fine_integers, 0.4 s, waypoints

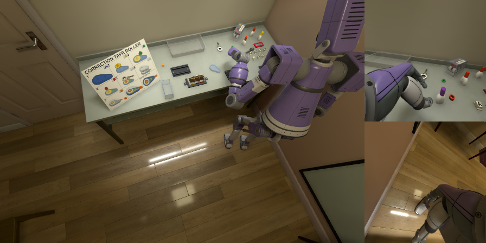R 76 -242 410, 48 19 -86, -87 -1 -49, 96, tips 15 -12 123, 21 106 124, 4 106 125, -13 107 122. L 426 295 912, 47 -39 -79, -68 -73 -4, 16, tips 15 -25 124, 16 -68 125, 6 -43 74, -10 -40 65. Base. Camera -580 692 1917, 38 -2 -93, 7 -100 5
7600,-24200,41014,-19133,18077,-3105,9600,1505,-1208,12306,2108,10567,12423,399,10634,12532,-1251,10670,12162,42620,29497,91154,25996,-10422,9047,1551,1525,-2508,12401,1555,-6786,12501,619,-4332,7382,-979,-3985,6535,0,0,0

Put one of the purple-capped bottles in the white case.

7643,-24206,40985,-19132,18073,-3107,9600,1492,-1200,12307,2112,10562,12425,393,10631,12533,-1256,10666,12164,49600,16572,91662,23809,-12931,8636,1692,1438,-2410,12399,1476,-6882,12498,618,-4337,7433,-980,-4012,6608,0,-7,-1
